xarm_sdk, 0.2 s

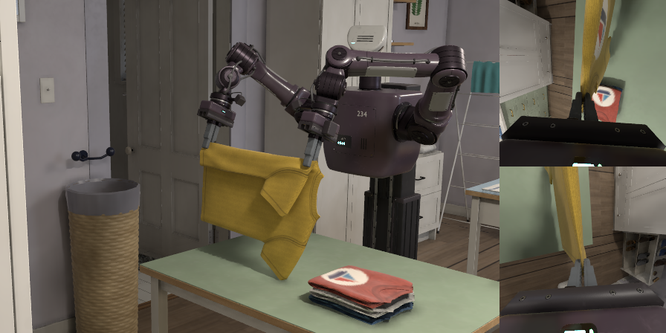R 575 -206 1136, 38 0 -92, 92 0 38, 4. L 576 181 1137, 38 0 -92, -92 1 -38, 4. Base. Camera 1924 1282 1455, -70 -69 -19, -70 71 1
right.set_servo_cartesian([575.4, -205.7, 1136.4, 157.4, -0.3, 89.9])
right.set_gripper_position(34)
left.set_servo_cartesian([575.8, 181.0, 1136.7, -157.6, 0.0, -90.5])
left.set_gripper_position(29)
base.move(0.0, 0.0, 0.0)

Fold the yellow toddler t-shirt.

right.set_servo_cartesian([561.5, -205.0, 1125.4, 159.4, -0.2, 89.8])
right.set_gripper_position(31)
left.set_servo_cartesian([562.4, 180.8, 1125.0, -159.2, 0.0, -90.4])
left.set_gripper_position(32)
base.move(-0.1, 0.1, 0.0)
